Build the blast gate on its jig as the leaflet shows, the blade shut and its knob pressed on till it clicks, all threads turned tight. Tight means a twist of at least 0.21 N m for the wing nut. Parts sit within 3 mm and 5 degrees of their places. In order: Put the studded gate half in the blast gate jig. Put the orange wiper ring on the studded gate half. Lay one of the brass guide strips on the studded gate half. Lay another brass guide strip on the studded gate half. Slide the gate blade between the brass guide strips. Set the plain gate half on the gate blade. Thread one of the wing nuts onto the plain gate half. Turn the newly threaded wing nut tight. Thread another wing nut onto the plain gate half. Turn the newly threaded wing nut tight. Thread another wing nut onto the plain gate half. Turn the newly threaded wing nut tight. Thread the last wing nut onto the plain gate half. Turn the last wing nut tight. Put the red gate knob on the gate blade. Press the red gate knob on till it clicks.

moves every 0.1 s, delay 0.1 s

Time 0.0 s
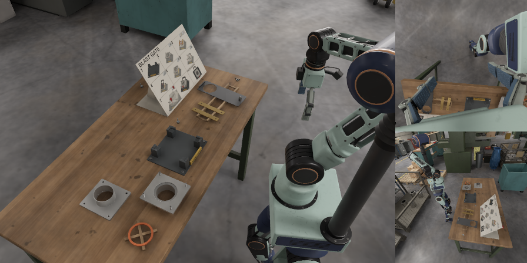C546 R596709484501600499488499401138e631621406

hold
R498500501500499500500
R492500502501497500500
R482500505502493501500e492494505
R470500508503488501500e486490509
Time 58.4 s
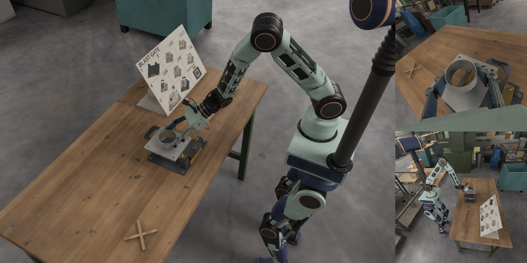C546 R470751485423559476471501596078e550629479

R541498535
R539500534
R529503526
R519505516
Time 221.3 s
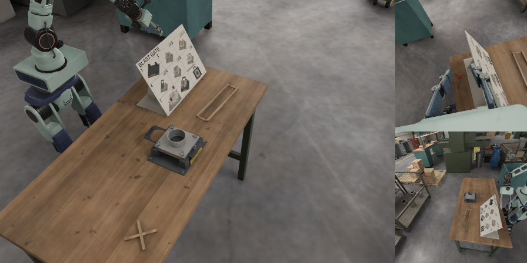C546 R442709627530576557588501453056e349611610

R495545525504500498500e520514518
R497551516503500498500e529519521
R498555510502500499500e535525522
R499555508502500499500e537529521
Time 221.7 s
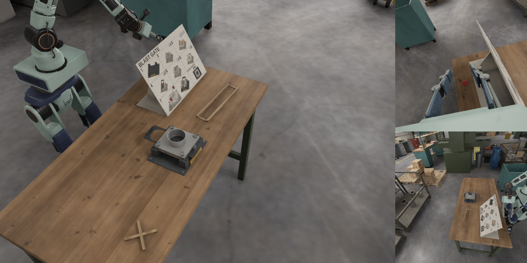C546 R439729637532572562588500453056e356616617

R498556507e537533520
R498554507501500499500e535535518
R499551506501500499500e532536516
R499545506e527534513
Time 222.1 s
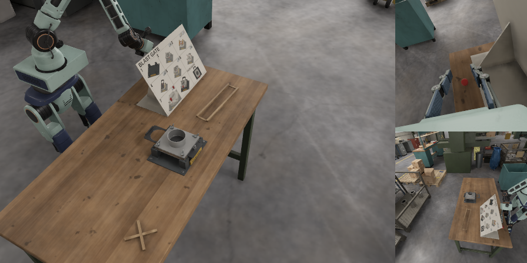C546 R438753640533570563588501453056e372630626

R499532504e518525509
R499520502501500500500e511516506
R500509501
hold
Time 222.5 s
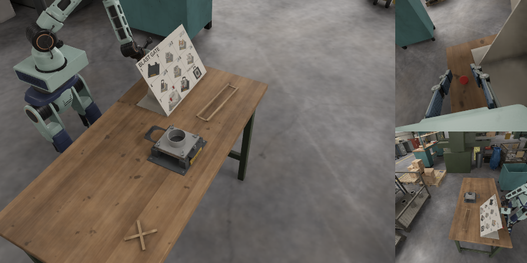C546 R438766642533569564589501453056e381642630

hold
hold
R497510497499501500500
R495520495
R496523496
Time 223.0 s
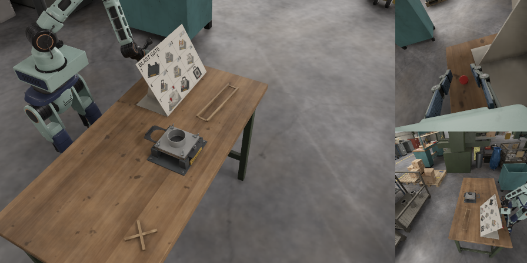C546 R438767641534569564588501453056e382643631

R499520497
R499518499
R500515500
R500509500
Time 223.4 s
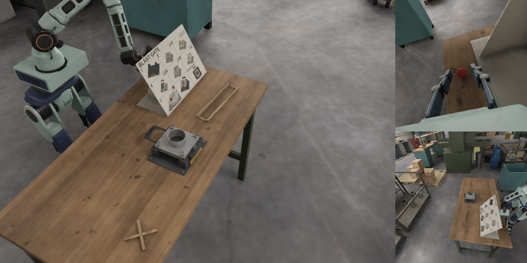C546 R437775640534570563588500453056e387651631

R500503500
hold
R499500500500500500460
R500500500500500500460
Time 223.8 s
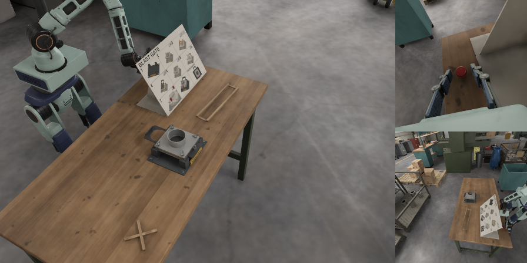C546 R437779640534570563588500453056e388653632

R500500500500500500460
R500500500500500500460
R500500500500500500469
hold
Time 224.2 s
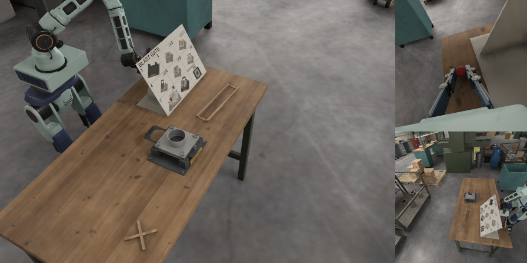C546 R437779640534570563588500453028e388653631

hold
hold
hold
hold
R500488500
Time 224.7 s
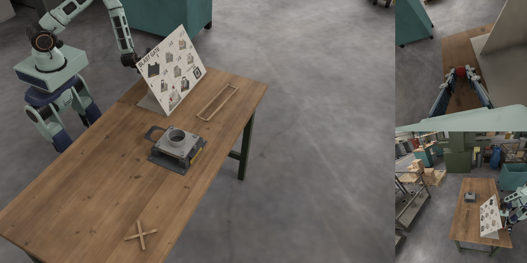C546 R437779640534570563588500453027e388653631

R500474498
R500461495499501500500e479467495
R502453492500502500500e475462492
R502448491500502500500e471458487
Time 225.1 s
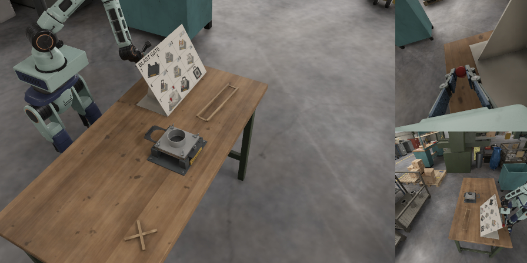C546 R437769639535570563588500452027e383644630

R502448490500502500500e469459483
R502448490500503500500e466462481
R503447489500503500500e464464478
R503449488500503500500e465468477
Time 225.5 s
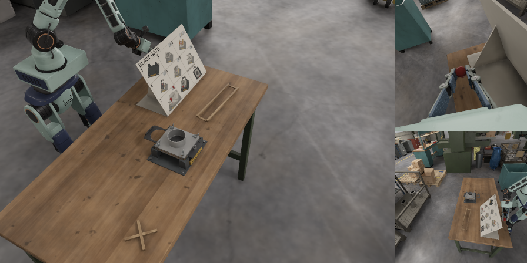C546 R438743634538570561585500448027e369626623

R504449487501503500500e465472476
R504449486501503500500e465476475
R504449484500504500500
R505455478500505500500
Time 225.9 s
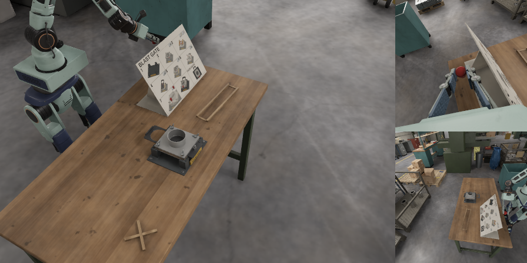C546 R439720628541570559583500444027e353613613

R507462471500507500500
R510474461500509500500
R512486453500512500500
R513495448501513500500e505501497
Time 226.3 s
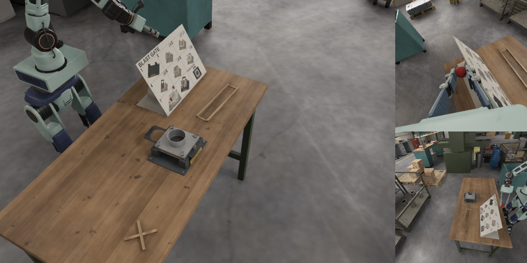C546 R443706614547570554575500434027e341607602

R513500448500513500500e511503502
R513504449500513500500e516505503
R513509449499513500500e522507504
R513514450499513500500
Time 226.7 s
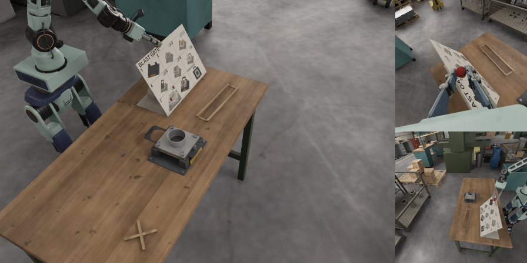C546 R448706591557570544561500421027e346608601

R512518451500513500500
R512520452500512500500
R512520451499512500500
R512519452499513500500e531517496
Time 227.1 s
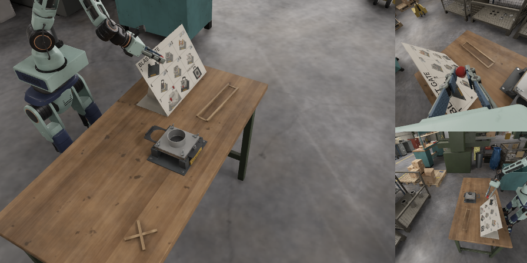C546 R453714569564570533545501411027e360614601

R511519453500513499500e530518495
R511519453499513499500e529519491
R512520452499512500500e528520488
R512519452500512500500e527521486
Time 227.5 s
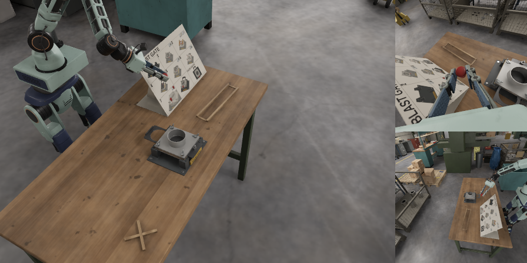C546 R458723548569570520528500404027e374622598

R512519451500513500500e526522485
R511518452499513500500e523521485
R511519452499513499500e522523484
R512519452499513499500
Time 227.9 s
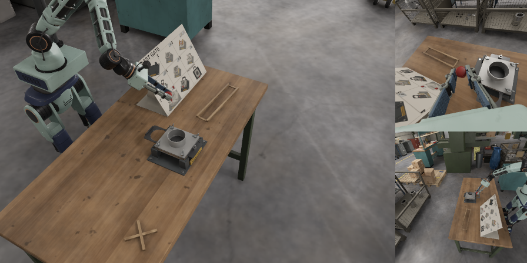C546 R463732527571570507510500400027e385632591

R512519452499512500500
R512519452500513500500
R511519452500513499500
R510517457499512499500
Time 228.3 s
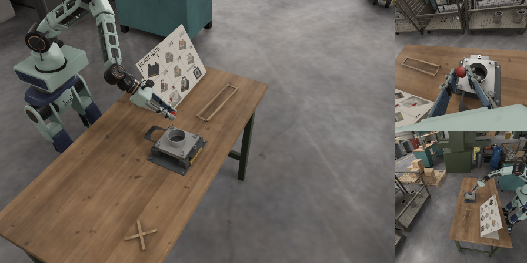C546 R467740508571570495493500400027e394643582

R510515460499511500500
R507510472499508500500
R504505484
R502502493499502499500
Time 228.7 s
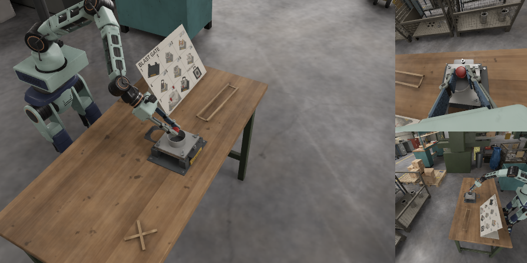C546 R470747490570570484478500402027e398651574

R502500499500501500500
hold
hold
R507502498
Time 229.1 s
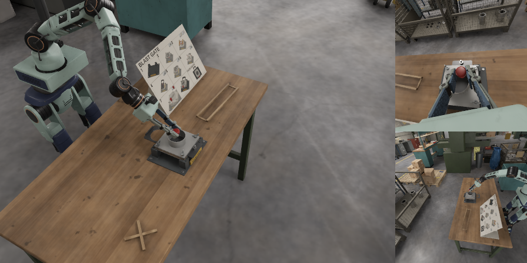C546 R471747489570570483477500403027e399653573

R515504496
R525507494e508518495
R531508493
R532509493
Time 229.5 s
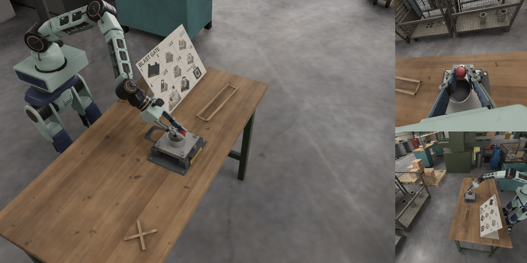C546 R477749487569570484477500403027e401657571

R528510494
R518511496
R510513498
R504513499
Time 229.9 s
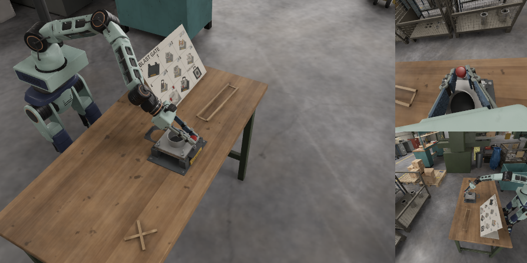C546 R489754485569570484477500403027e403666567

R500512500
R499510500
R499509500
R500506500
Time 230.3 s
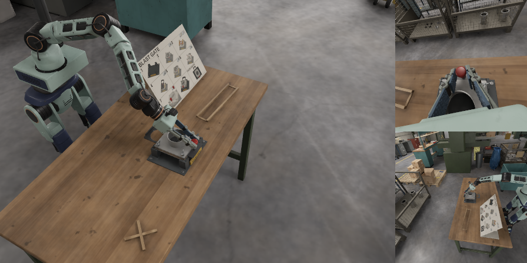C546 R490759485570570483477500403027e404669566

hold
hold
R499494500
R497484501
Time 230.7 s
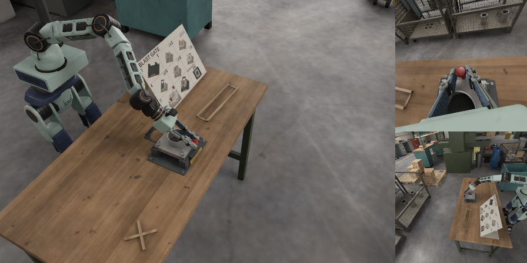C546 R490759484570569483477500403027e404670566

R485476504
R472477506
R465481508501500500500
R466488508e493478512
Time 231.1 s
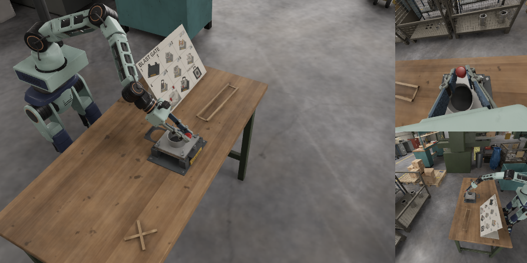C546 R481750486570569483476500403027e402661569

R475493506e495486509
R485496504
hold
R498500501
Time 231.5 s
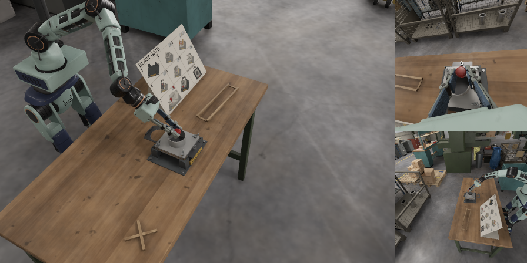C546 R472746489570570483476500403027e399653573

hold
R500500500
R502501499
R511504497
R522507495
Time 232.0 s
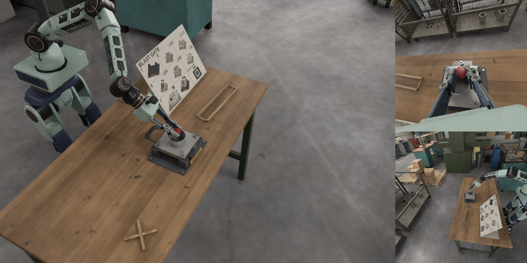C546 R472746489570570484477500403027e399653573

R534511492
R538513491
R530516493
R517517496
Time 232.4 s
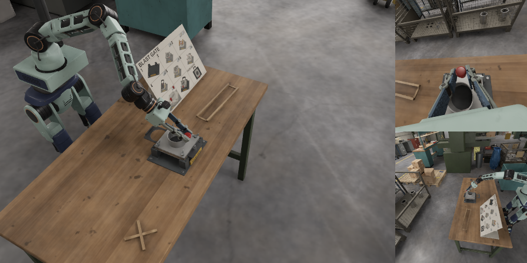C546 R485751486569571484477501403027e402663568

R508515498
R502512499
R500511500
R500508500
